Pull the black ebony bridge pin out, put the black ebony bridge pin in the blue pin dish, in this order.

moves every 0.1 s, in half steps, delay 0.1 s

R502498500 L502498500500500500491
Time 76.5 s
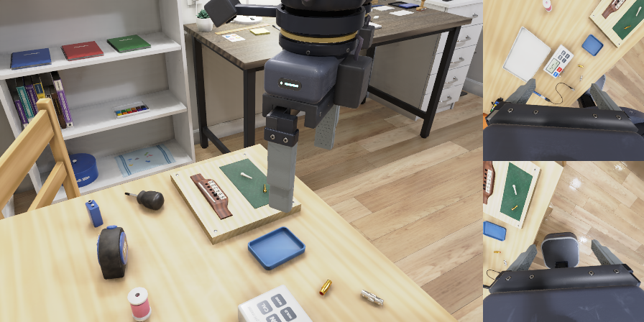C533 R546575436500600500547500588110e619486437 L514555334500600500547500588110e584478303

L496502516500492500500
L487510538500482500483
R502500500 L474518564500476500500
L467524583500472500489
L463528594500470502500
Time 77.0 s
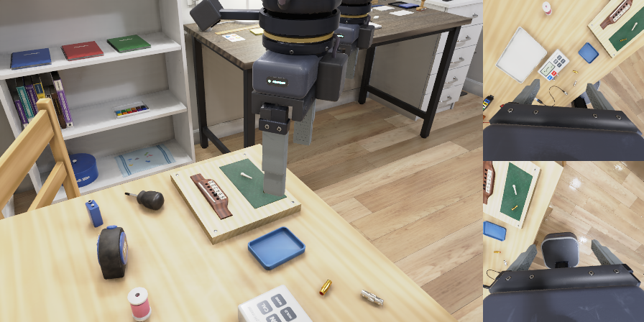C533 R546575436500600500547500588110e619486437 L508559348501600500530500595083e576480309

L462532596500468502492
L463534594500468500500
L463536594502470500491
L463538592501470502500
L464542590501470502492
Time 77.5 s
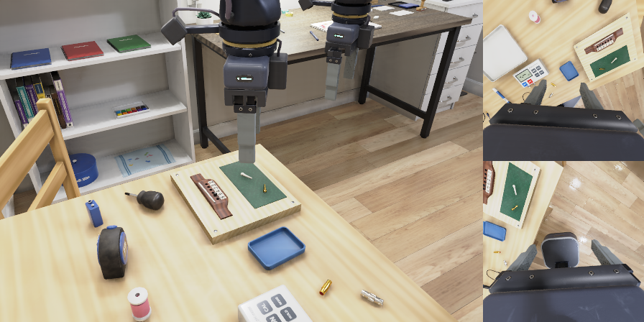C533 R546575436500600500547500588110e619486437 L497569372500600500502500600060e561489326

L464548590500470500500
L465550586500470500492
L466556582501470502500
L468562579501470502491
L471570567501470502500
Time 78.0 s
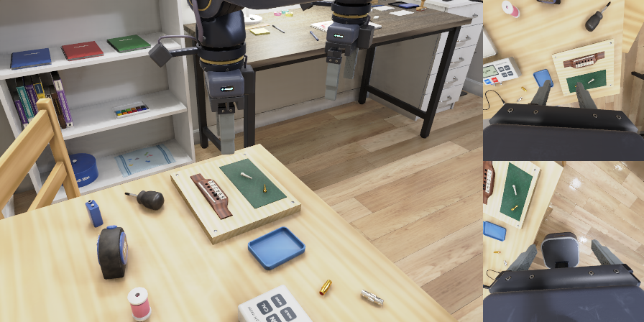C533 R546575436500600500547500588110e619486437 L489582392500600500478500597041e549504346

L476574556502470500491
L482568541502472500500
L489562526500474502492
L495548513500478502500
L499536506500486500500
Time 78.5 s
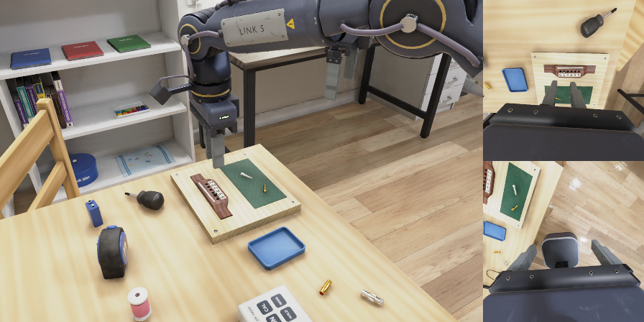C533 R546575436500600500547500588110e619486437 L484599403500600499455501589024e545518357

L500522500502492500500
L502512499
L502502499
L502500500
hold
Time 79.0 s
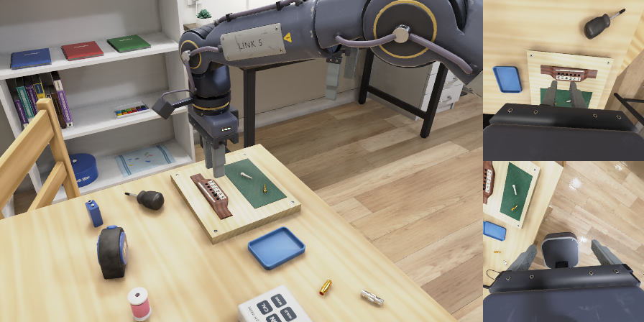C533 R546575436500600500547500588110e619486437 L484603403500600500452500587024e544520357

hold
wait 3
L505496497
hold
hold
hold
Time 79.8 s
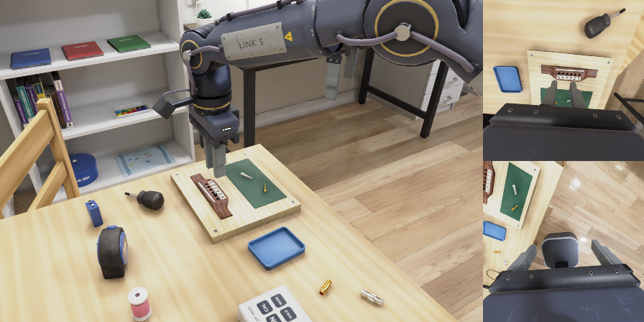C533 R546575436500600500547500588110e619486437 L485602403500600500452500588024e544519357

L502522499500500500497
L503546497
L503554497
L503544497500500502500
L503534497
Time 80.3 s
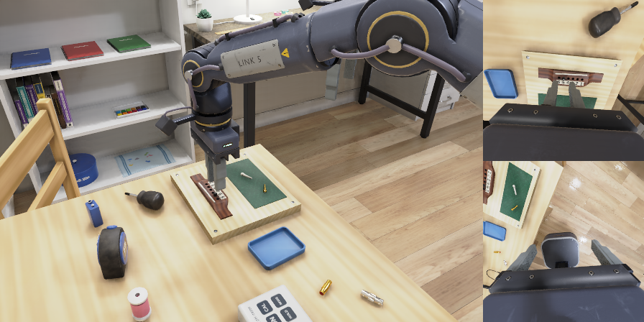C533 R546575436500600500547500588110e619486437 L485612402500600500452500588021e543523358

L502524499
L500512498
L500504498
L502500499500500500497
hold
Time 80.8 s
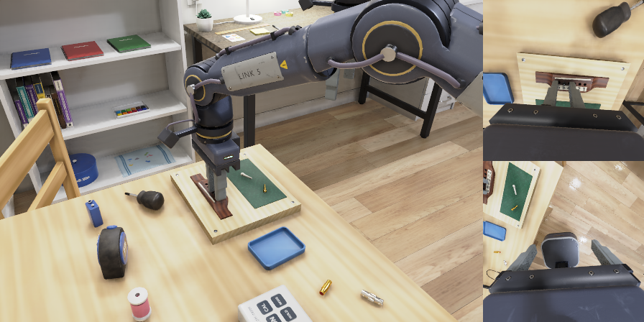C533 R546575436500600500547500588110e619486437 L485616402500600500452500588021e542525359

L502498500
hold
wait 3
L502500500
L500500500500500500482
L500500500
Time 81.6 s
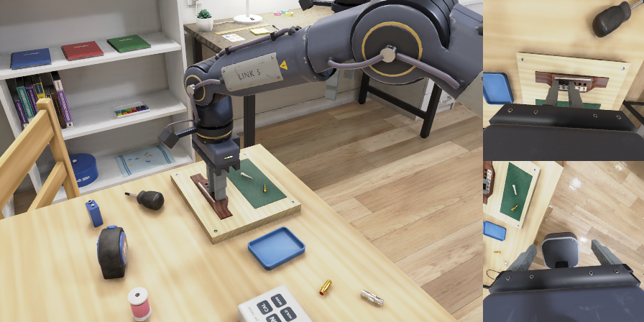C533 R546575436500600500547500588110e619486437 L485616402500600500452500588018e542526359

hold
hold
hold
hold
hold
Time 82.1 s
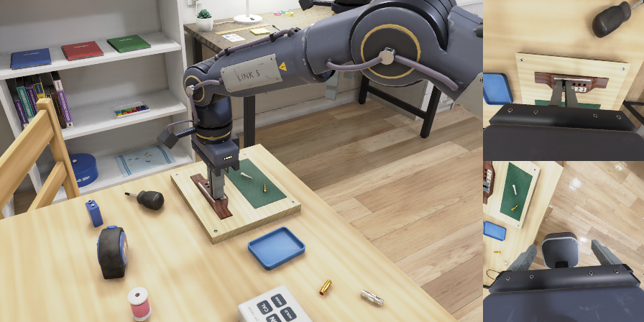C533 R546575436500600500547500588110e619486437 L484616402500600500452500588005e542526359

L502494500
L502490500
L502478500
L502466500
L502456500
L502458499
L503474497
